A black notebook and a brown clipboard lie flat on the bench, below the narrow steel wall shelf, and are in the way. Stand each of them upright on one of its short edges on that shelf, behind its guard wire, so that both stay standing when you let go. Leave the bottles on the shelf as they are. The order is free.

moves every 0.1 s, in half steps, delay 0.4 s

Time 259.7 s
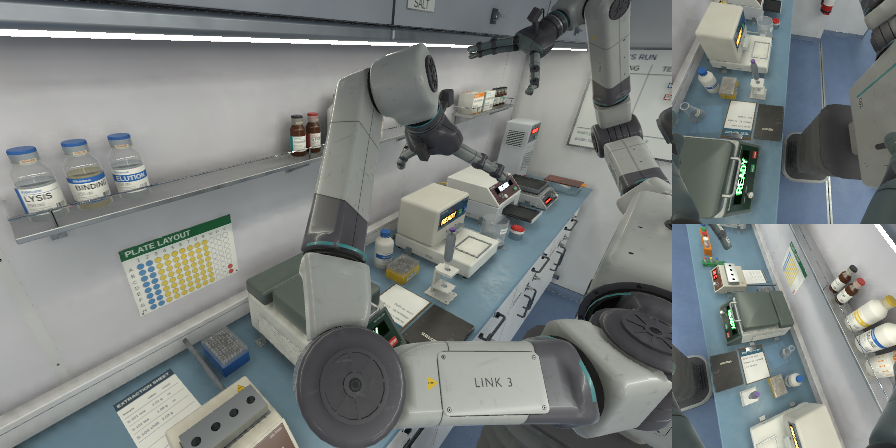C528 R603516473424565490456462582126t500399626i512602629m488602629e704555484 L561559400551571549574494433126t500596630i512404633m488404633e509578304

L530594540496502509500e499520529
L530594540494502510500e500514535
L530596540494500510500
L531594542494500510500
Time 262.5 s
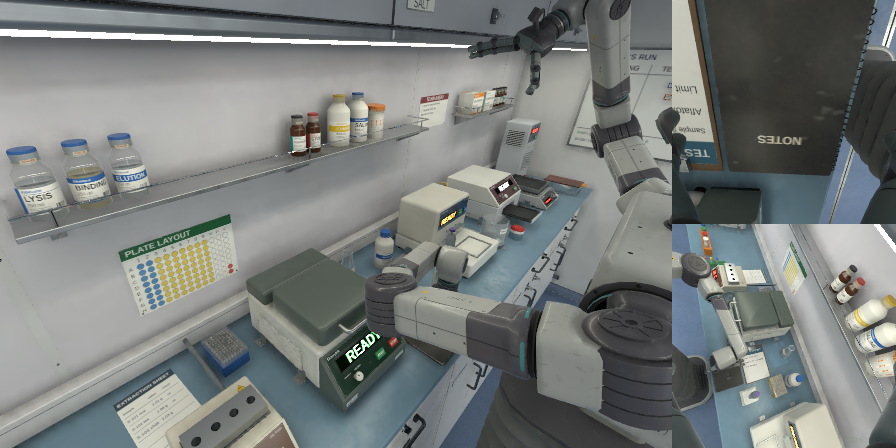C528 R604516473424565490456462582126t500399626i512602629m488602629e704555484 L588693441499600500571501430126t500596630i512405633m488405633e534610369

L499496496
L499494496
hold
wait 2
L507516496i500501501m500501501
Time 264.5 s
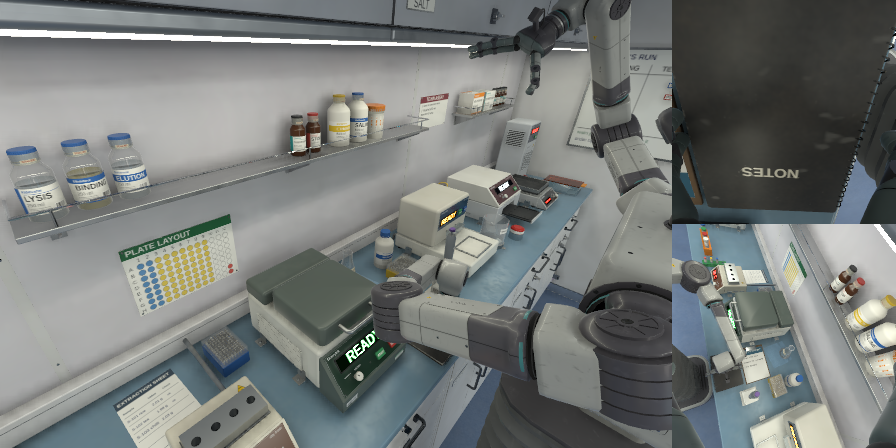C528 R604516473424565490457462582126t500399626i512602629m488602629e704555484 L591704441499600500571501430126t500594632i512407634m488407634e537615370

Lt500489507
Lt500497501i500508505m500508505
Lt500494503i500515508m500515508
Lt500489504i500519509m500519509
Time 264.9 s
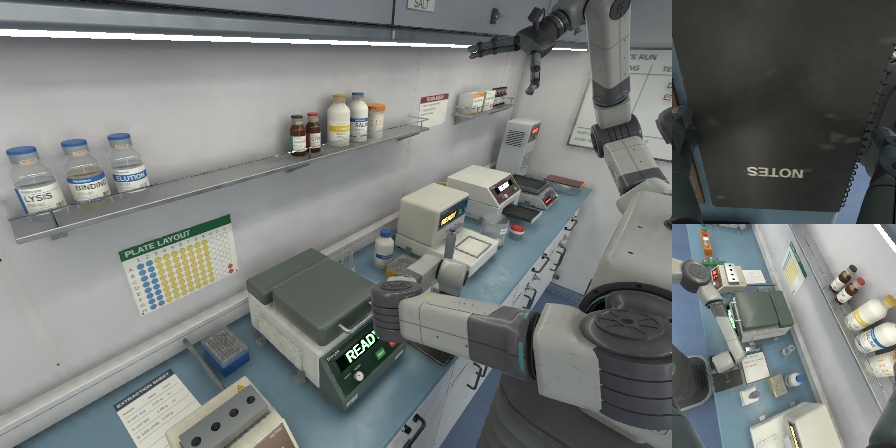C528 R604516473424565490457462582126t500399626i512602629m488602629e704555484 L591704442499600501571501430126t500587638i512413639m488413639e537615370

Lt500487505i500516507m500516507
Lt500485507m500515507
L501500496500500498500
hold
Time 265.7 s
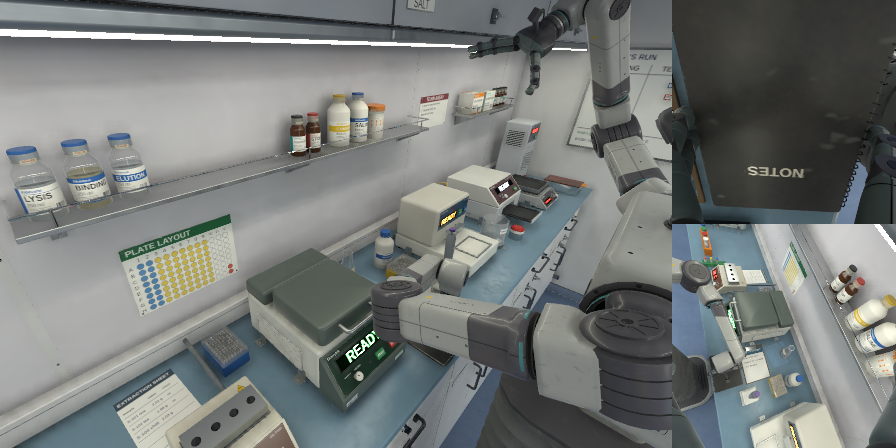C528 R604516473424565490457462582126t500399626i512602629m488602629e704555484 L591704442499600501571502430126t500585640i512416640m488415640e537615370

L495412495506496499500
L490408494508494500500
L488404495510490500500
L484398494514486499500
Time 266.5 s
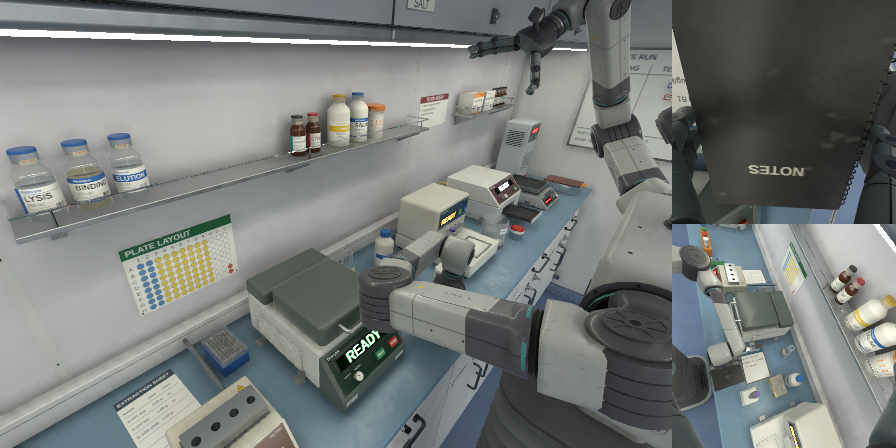C528 R604516473424565490457462582126t500399626i512602629m488602629e704555484 L589678441499600508575506435126t500585640i512416641m488416641e527601365

L458396488527478500500
L454398487527478500500
L449402486524480498500m500513505
L443402485525480500500
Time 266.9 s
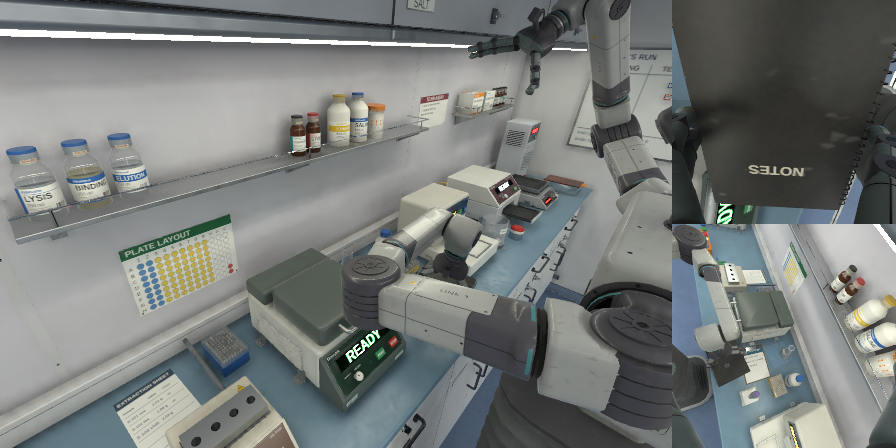C528 R604516473424565490457462582126t500399626i512602629m488602629e704555484 L583655440497596526584517449126t500585640i512416641m488416641e519591355

L441404485525478500500
L441404485527478500500
L441406485527480500500
L440406484527480500500
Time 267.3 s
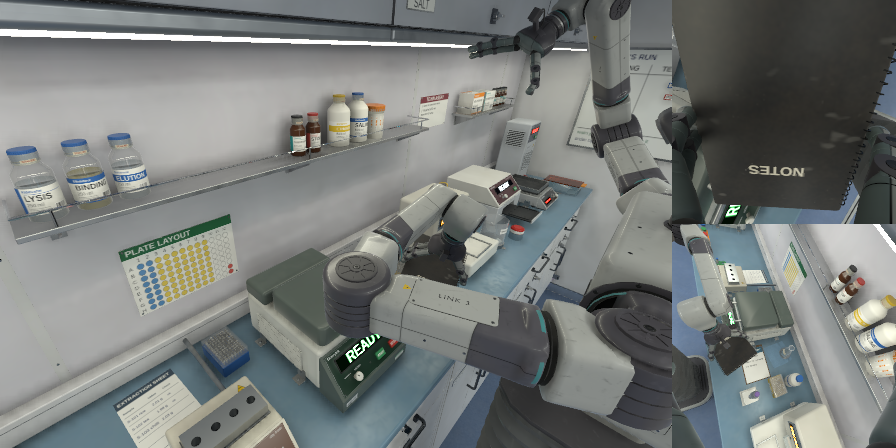C528 R604516473424565490457462582126t500399626i512602629m488602629e704555484 L574637438492591542590524465126t500585639i512416641m488416641e514585345

L441408485525478500500
L439408488525478500500
L436410491527478500500
L435412493527478500500
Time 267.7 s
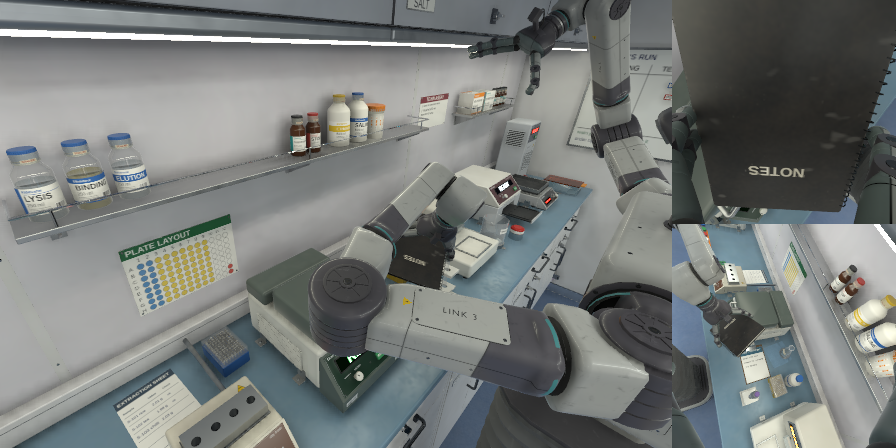C528 R604516473424565490457462582126t500399626i512602629m488602629e704555484 L561617436484581557594529485126t500586639i512416641m488416641e510579331

L433412494527478500500
L431414496529478499500
L430416498529478499500
L426418501529476499500
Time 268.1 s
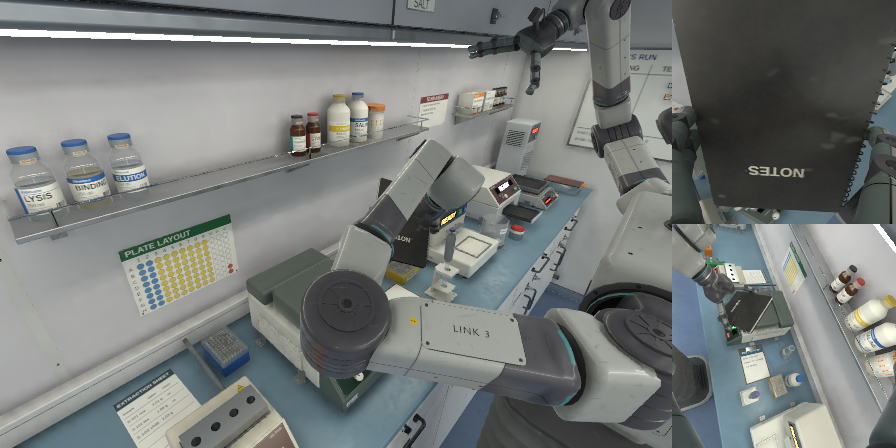C528 R604516473424565490457462582126t500399626i512602629m488602629e704555484 L547597434474569568595530506126t500586639i512416641m488416641e509575319

L427420503529476501500
L423422506527478502500
L424428510527478500500
L421430515527478500500e501490506
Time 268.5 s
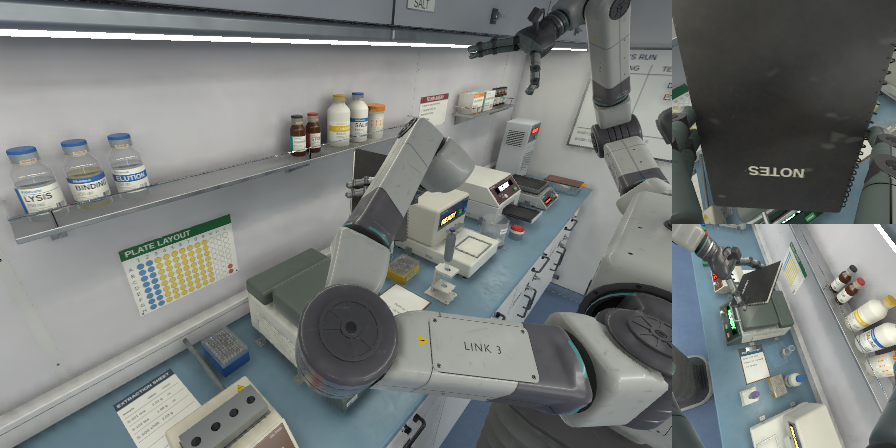C528 R603516473424565490456462582126t500399626i512602629m488602629e704555484 L530577433461553575592525530126t500586639i512416641m488416641e509573310

L419432522527480500500e501490514
L416436528525480500500e501490520
L415444533523482501500
L417450539519484502500
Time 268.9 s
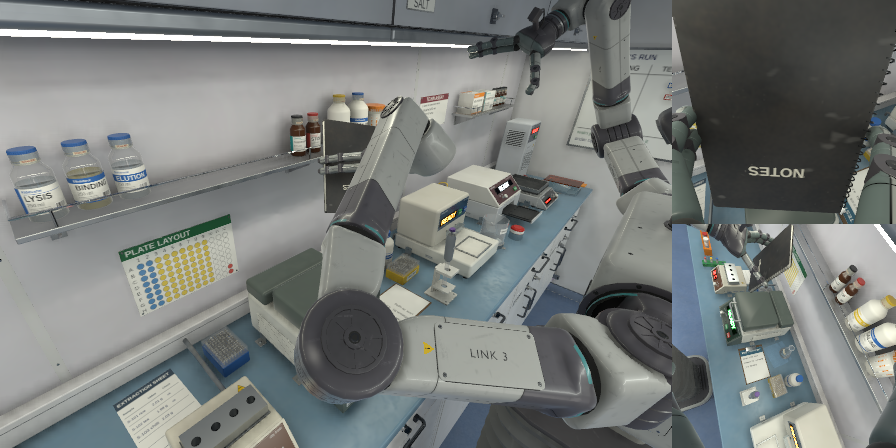C528 R603516473424565490457462582126t500399626i512602629m488602629e704555484 L514563435449539577586519547126t500586639i512416641m488416641e509572309

L416456543519486502500
L423464545516488500500
L432472543513490501500
L443478538511492502500
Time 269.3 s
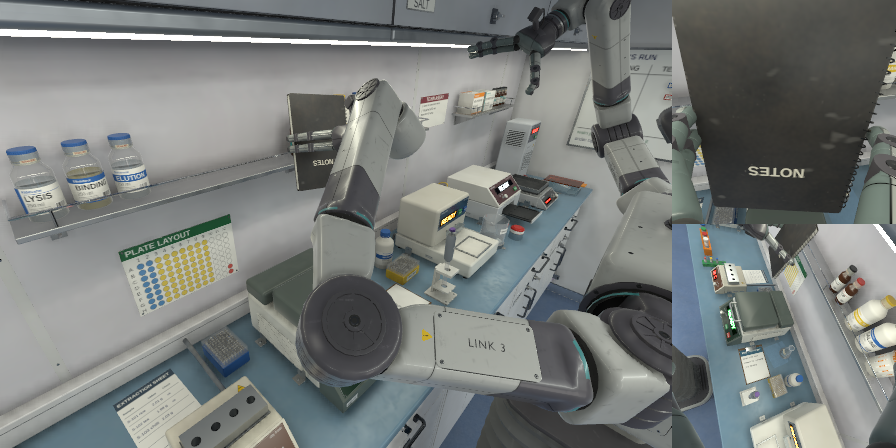C528 R603516473424565490457462582126t500399626i512602629m488602629e705555484 L493549442437524574577508563126t500586639i512416641m488416641e509569315

L458484529506494501500
L479490515
L496492501502500501500
hold
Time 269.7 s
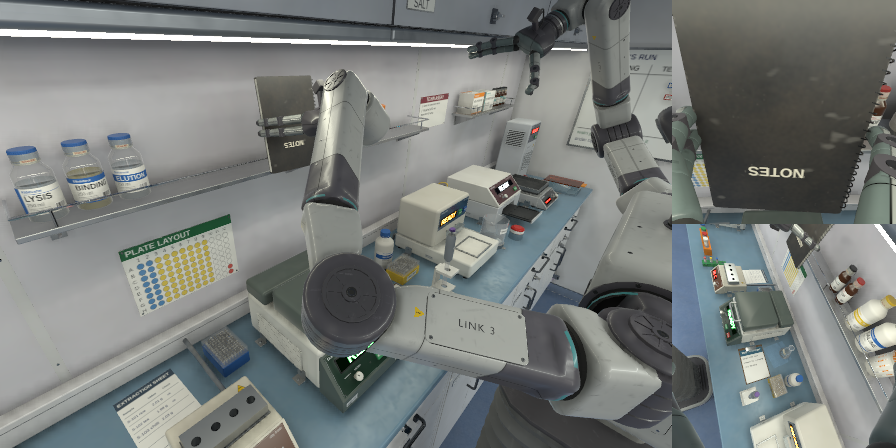C528 R603516473424565490457462582126t500399626i512602629m488602629e705555484 L476542452431517570572501570126t500586639i512416641m488416641e510569325

hold
hold
hold
L504498499
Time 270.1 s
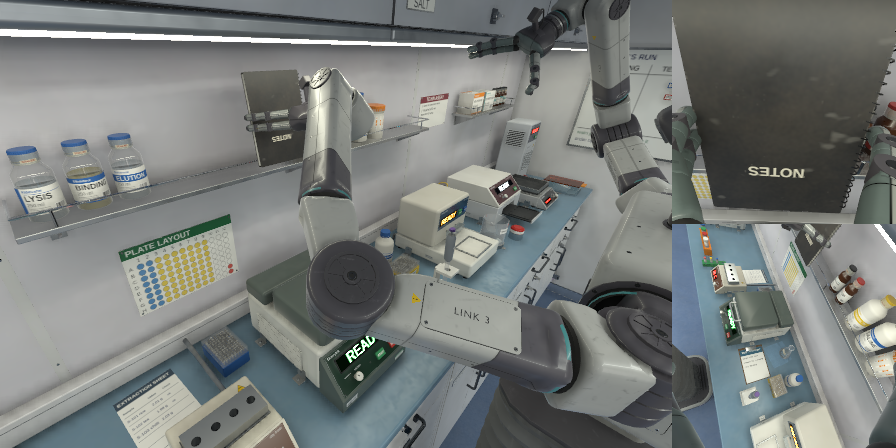C528 R603516473424565490457462582126t500399626i512602629m488602629e705555484 L471541455430515569570500571126t500586639i512416641m488416641e511569327

hold
hold
hold
L487490513
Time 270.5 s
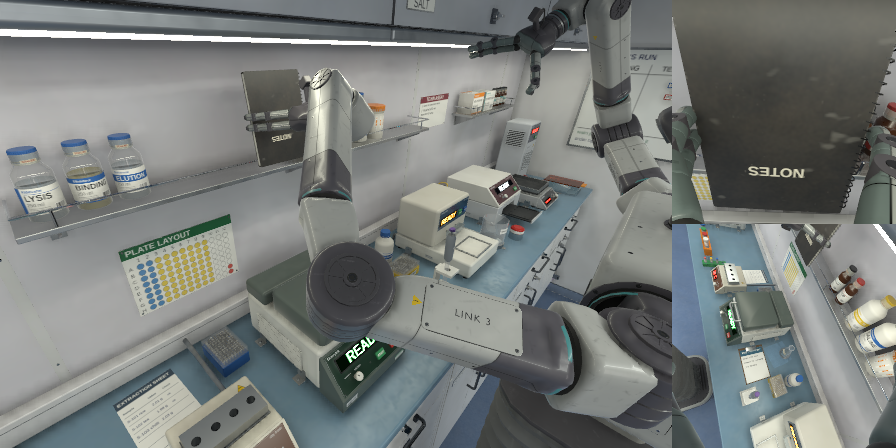C528 R603516473424565490457462582126t500399626i512602629m488602629e705555484 L472541455430515570570500571126t500586639i512416641m488416641e510569327

L470486530
L461488542t500483507i500512505m500512505
L458492547500498502500
L453494551
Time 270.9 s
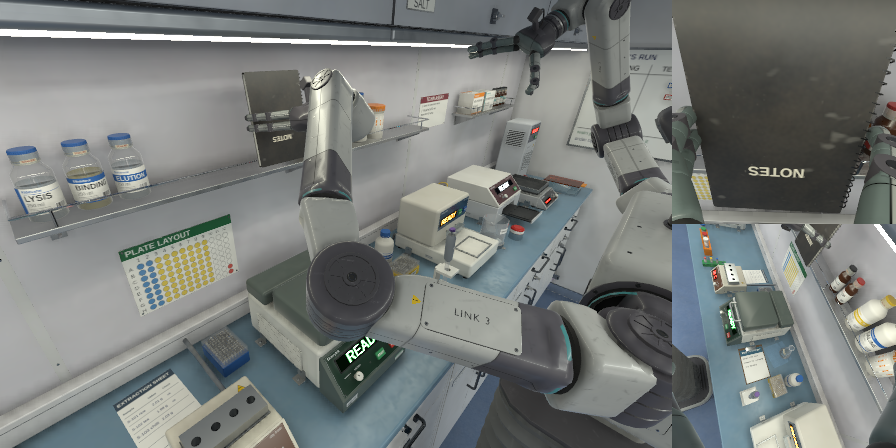C528 R603516473424565490456462582126t500399626i512602629m488602629e705555484 L472541455430515570570500571126t500586639i512416641m488416641e511569328

L451496551502500501500
L455500544
L461508536
L469512526
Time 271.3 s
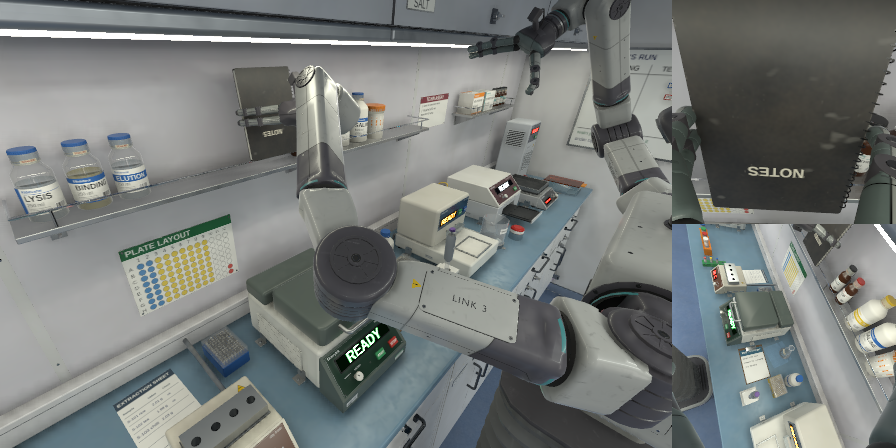C528 R603516473424565490457462582126t500399626i512602629m488602629e705555484 L464539464429515569570500571126t500585640i512416640m488416640e513567336

L476516520
L481520515
L485524514
L486524512
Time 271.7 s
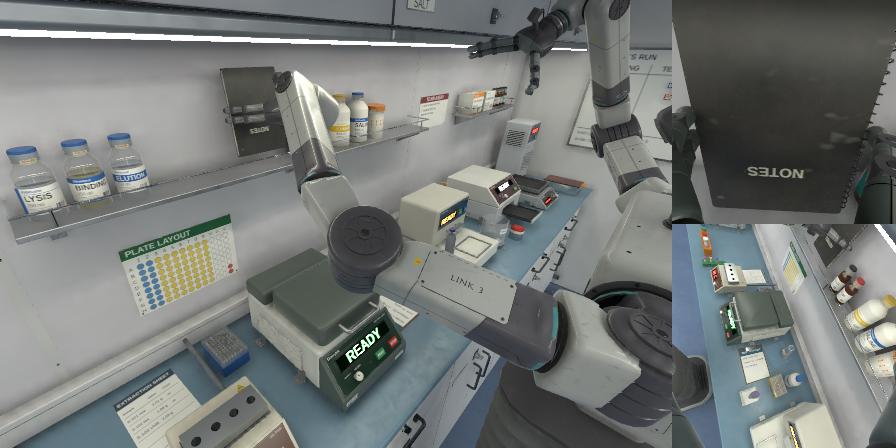C528 R604516473424565490457462582126t500399626i512602629m488602629e705555484 L452541475429514569570500571126t500585640i512416640m488416640e518566350

L490522509
L492514502
L500502498
hold
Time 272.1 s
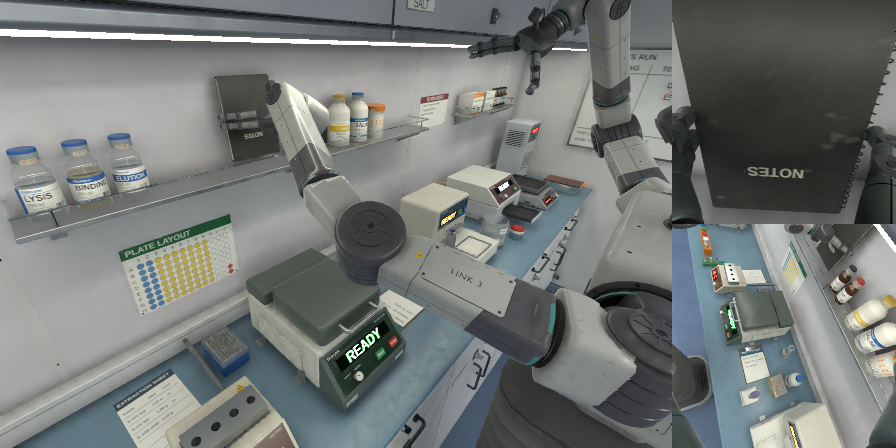C528 R604516473424565490457462582126t500399626i512602629m488602629e705555484 L448546479429514569570500571126t500585640i512416640m488416640e520567353

hold
hold
hold
L502496493
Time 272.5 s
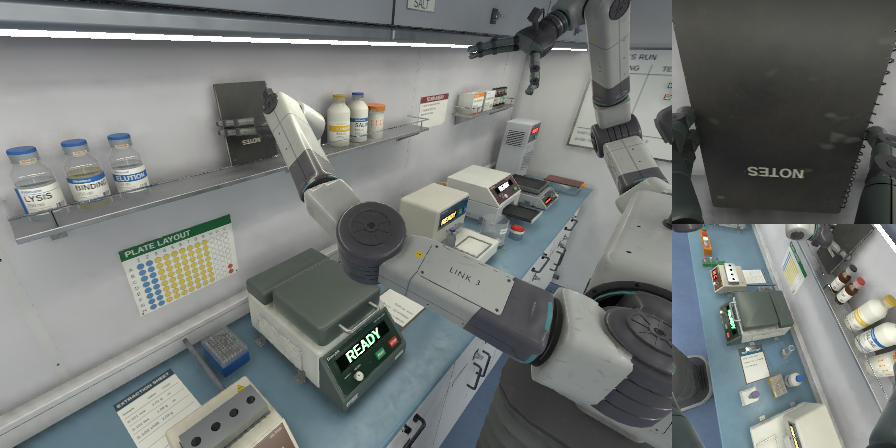C528 R603516473424565490457462582126t500399626i512602629m488602629e705555484 L446549481429514569570500571126t500585640i512416640m488416640e520568355

hold
hold
hold
Li500514506m500514506
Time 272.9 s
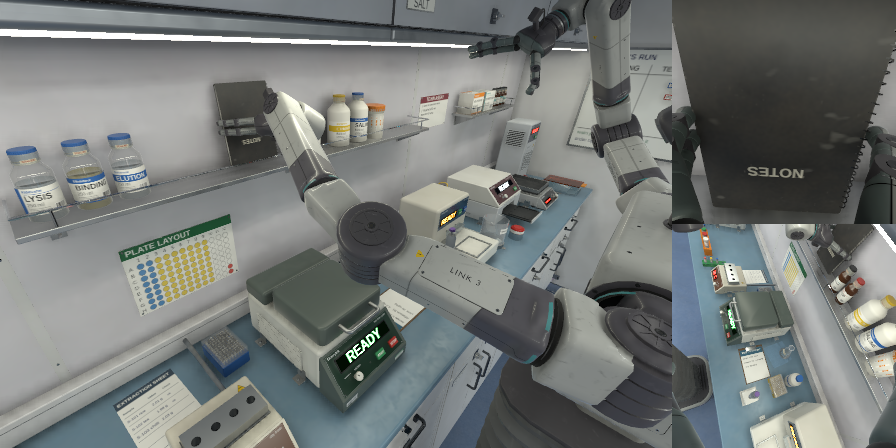C528 R604516473424565490457462582126t500399626i512602629m488602629e705555484 L446549481429514569570500571126t500585640i512416640m488416640e520568355

L501500496
L501504496
L503508495
L503508495
L502508493
L501496494
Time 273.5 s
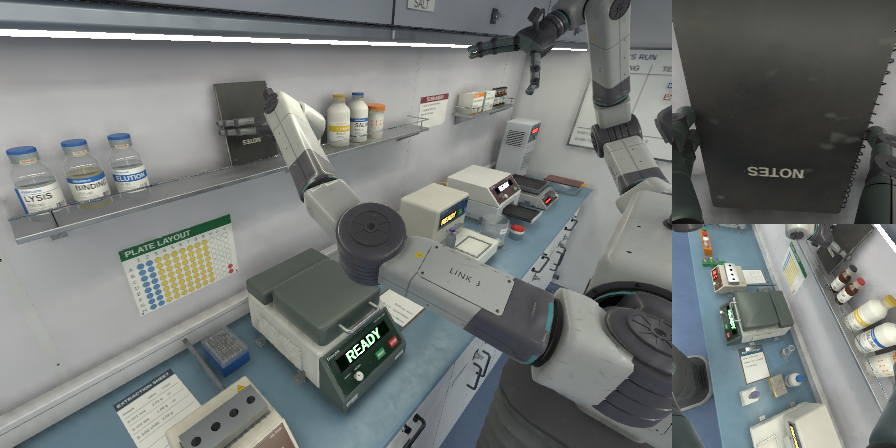C528 R604516473424565490457462582126t500399626i512602629m488602629e705555484 L446550481429514569570500571126t500585640i512416640m488416640e520569355

hold
hold
hold
hold
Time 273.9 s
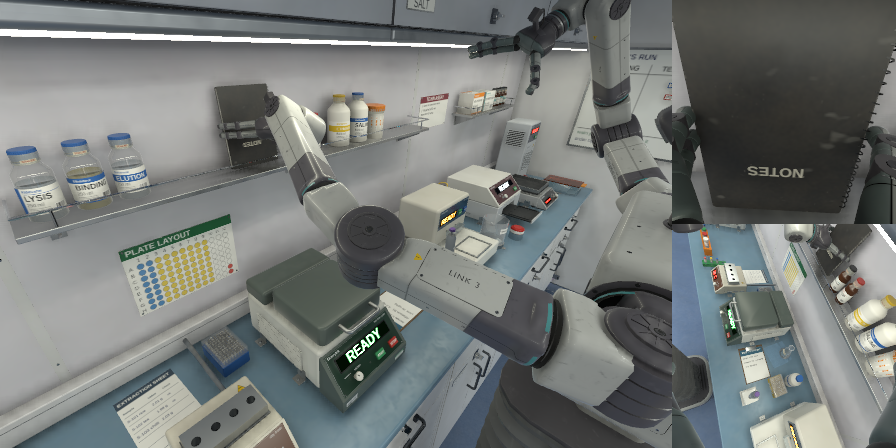C528 R604516473424565490457462582126t500399626i512602629m488602629e705555484 L447551480429513569570500571126t500585640i512416640m488416640e519570354

hold
R496524493501502498500t500503503i500496502m500496502 L502496493500500500500t500489505i500509504m500510504
R491554490504506493500t500502502i500498501m500498501 Lt500497501i500503501m500503501
R487578489505508488500t500508506i500494505m500494505 Lt500501500i500499500m500499500
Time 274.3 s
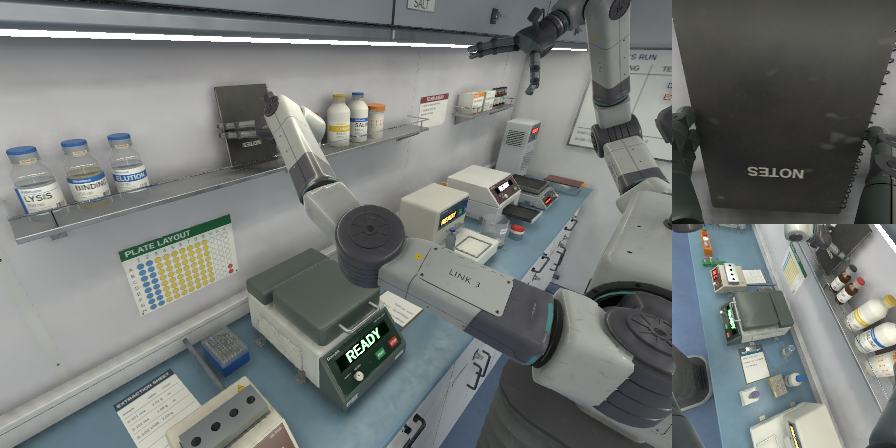C528 R603516473424565490457462582126t500399626i512602629m488602629e705555484 L446551481429514569570500571126t500585640i512416640m488416640e520569354

R483588488505508488500t500500501i500499500m500499500 Lt500501499i500499499m500498499
R479596489505508488500t500505504i500494504m500494504 Lt500501499i500498499m500498499
R479602489507508486500t500499500i500500499m500500499e515520501 L504496493t500502498i500498498m500498498
R475606490508506484500i500501499m500501499 L519494477t500506495i500494495m500494495
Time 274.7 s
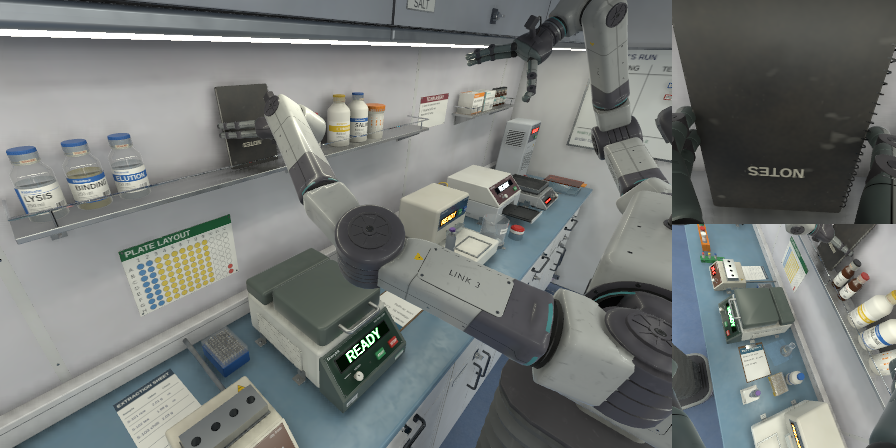C528 R602524472426567493458462582126t500401628i512599631m488599631e707559484 L447551480429514569570500571126t500586639i512415640m488415640e520569354

R473602490509502486500 L534494461t500510492i500490493m500490493
R469606489508500484500 L543494448
R467602490506498484500 L545494446t500505496
R465602490507494486500 L544496444
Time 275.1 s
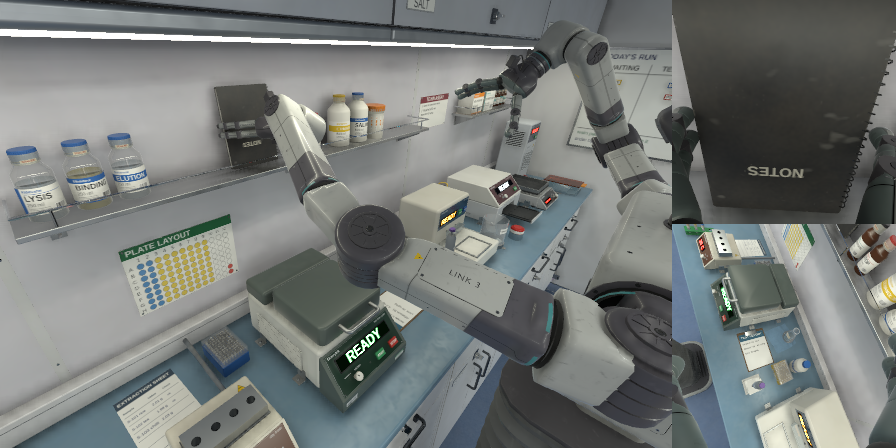C528 R598546471433574501459462583126t500404631i512595633m488595633e710564485 L447551480429514569570500571126t500588637i512413638m488413638e518570352

R463604490509492486500 L544500442
R461600491509490486500e466514512 L543504440
R459598491507490486500 L542508436
R458600489507488486500 L542514426500500498500
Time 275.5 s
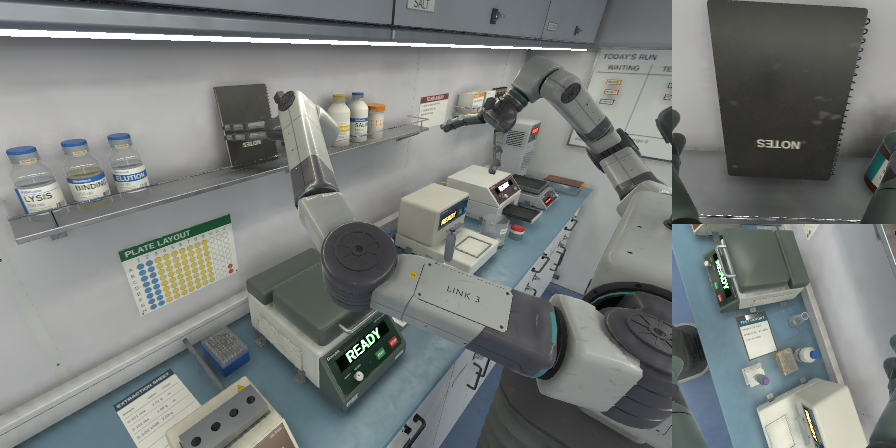C528 R591569469442581504454462580126t500403630i512596632m488596632e707569487 L457550470429513569570500571126t500597630i512405633m488405633e513572339

R458600488507488486500 L541522416
R458598488507490488500 L538528411498500499500
R457602486508490490500e449524510 L537536407497500497500
R459598483506492492500 L529542409
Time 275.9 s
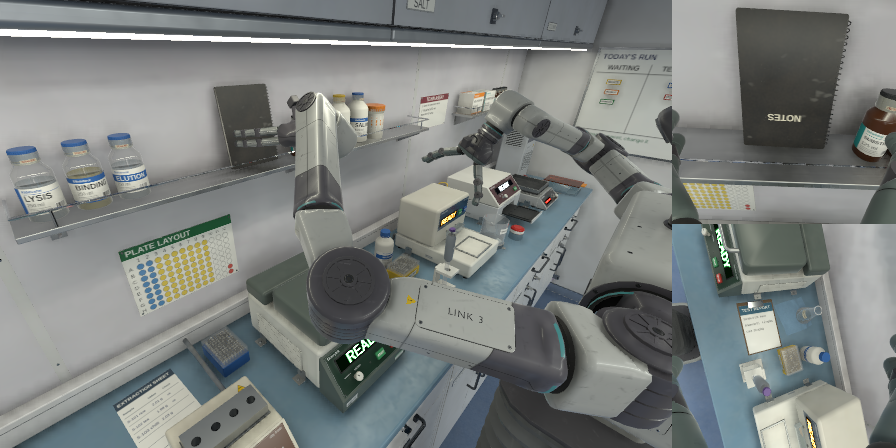C528 R583591468451587505444463574126t500403630i512596632m488596632e698572489 L466552457429514569570500571126t500597630i512405633m488404633e509574325

R459598483507492494500 L522548410498500499500
R461598483505494497500 L512552415498500499500
R463600482505496497500 L507558416497500497500
R463600482503498495500e448534498 L503564419497500497500
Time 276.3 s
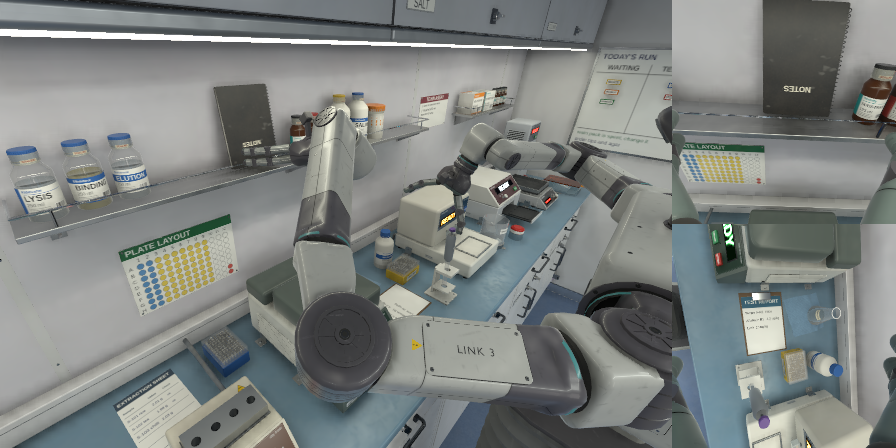C528 R575611466457590506436465568126t500403630i512596632m488596632e690576491 L473558441429515569570500571126t500597630i512405633m488404633e508577311

R464600486502500491500e443532495 L500566422
R465598492499504486500e436532491 L496566423498500499500
R467602498495504481500e426536485 L494564425497500497500
R468604504494506475500e421534480 L495558429
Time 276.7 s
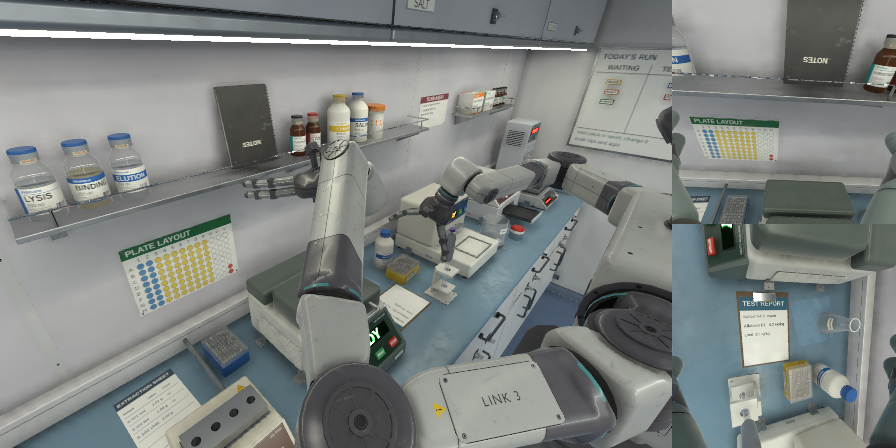C528 R565635461461592508431465563126t500403630i512596632m488596632e676586491 L477571420430517569570500572126t500597630i512405633m488404633e513583286

R471602509491506469500e415532473 L498552439498502499500
R472596511491506469500e418534468 L498544449
R475590508492506475500e426534464 L501532461498500499500
R485582506495504481500 L503518479
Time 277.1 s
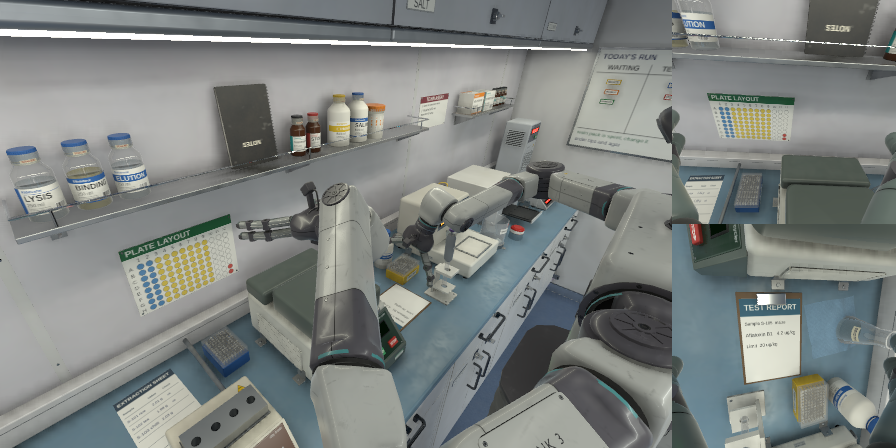C528 R558655460471595507429473565126t500403630i512596632m488596632e665591489 L476584406430519569570500572126t500597630i512405633m488404633e519584272

R491568506497502488500
R499560502499502494500
R500550500
R502528500500500500500
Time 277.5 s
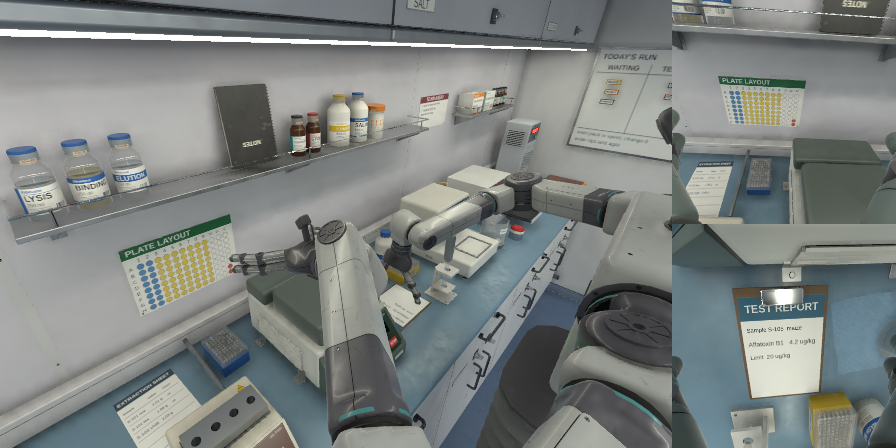C528 R551679461495600502428495570126t500403630i512596632m488596632e645600480 L475595394431521569570500571126t500597630i512405633m488404633e528583260

R502508500 L504496499
hold
hold
hold
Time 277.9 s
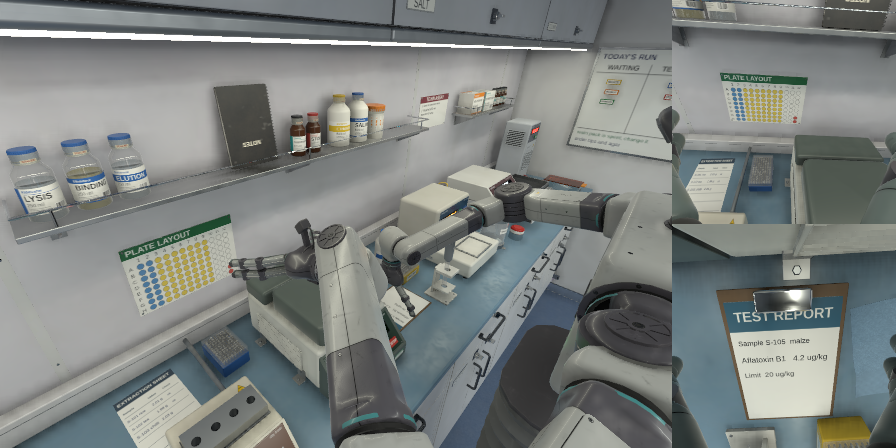C528 R550690462500600501429499570126t500403630i512596632m488596632e642605477 L475595394431521569570500571126t500597630i512405633m488404633e528583260

hold
R504496501 L505498503
R504494501 L505498505
R504494501
hold
L504496501
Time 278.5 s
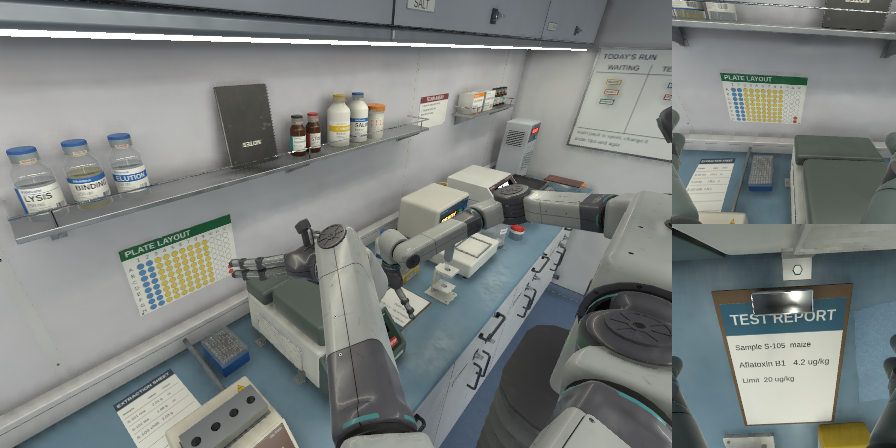C528 R550692462500600501429499570126t500403630i512596632m488596632e642606477 L475595394431521569570500571126t500597630i512405633m488404633e528583260

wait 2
Re503524495
Re512554489
Re514570480
Re512570474
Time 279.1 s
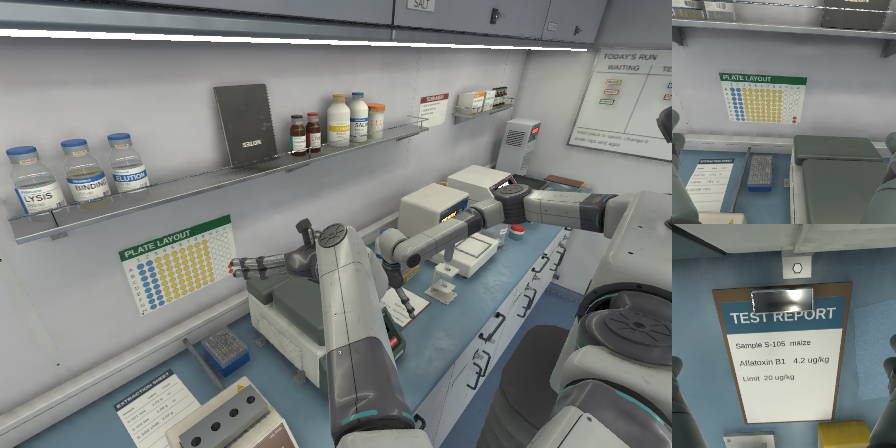C528 R550691462500600501429499570126t500403630i512596632m488596632e642606477 L475596394431521569570500571126t500597630i512405633m488404633e527583260

Re509570469
Re506570464
Re502564458
R502498500e499562453
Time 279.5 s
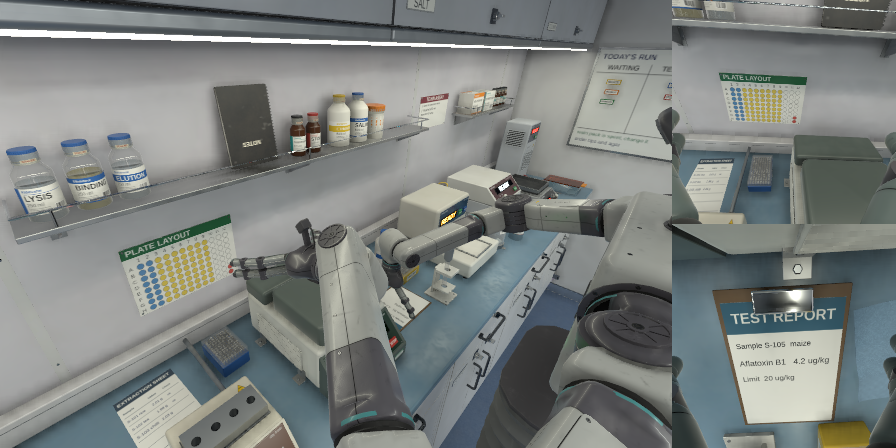C528 R550691462499600500429499570126t500403630i512596632m488596632e645615475 L475596394431521569570500571126t500597630i512405633m488404633e527583261

Re496558450
Re493556446
Re490550443
Re488538451
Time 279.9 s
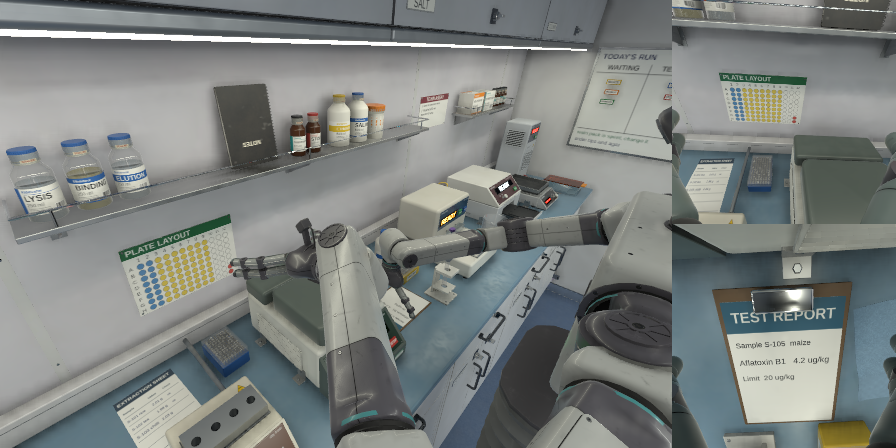C528 R550691462499600500429499570126t500403630i512596632m488596632e647632466 L475595394430521569570500571126t500597630i512405633m488404633e527583260

R504498499
hold
hold
hold
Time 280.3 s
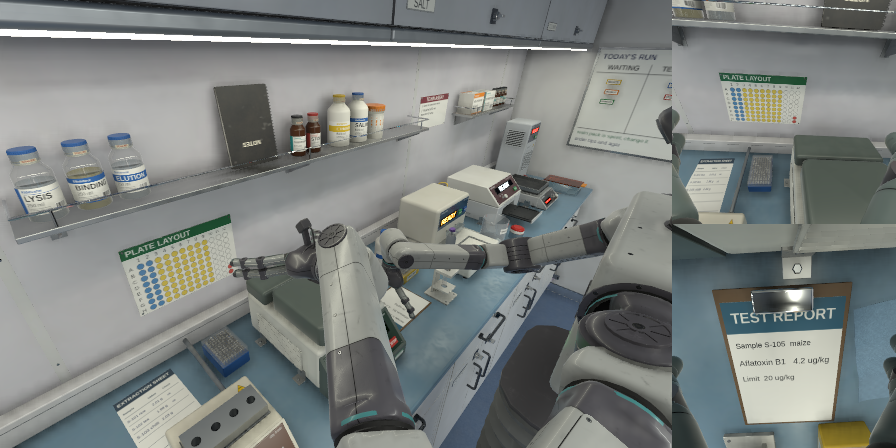C528 R550691462499600500429499570126t500403630i512596632m488596632e647641457 L475596394431521569570500571126t500597630i512405633m488404633e527583261

R505498503t500501500i500499500m500499500
R518504516i500499500m500499500
R532510529i500501500m500501500
R537514532i500502499m500502499
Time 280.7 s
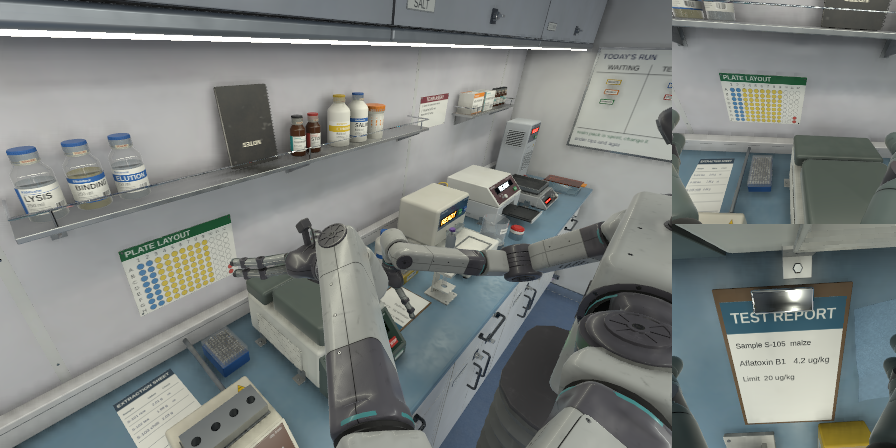C528 R550691462499600501429499570126t500403630i512596632m488596632e646644454 L475596395431521569570500571126t500597630i512405633m488404633e527583261

R530516530
R519520518
R510524508
R507528502
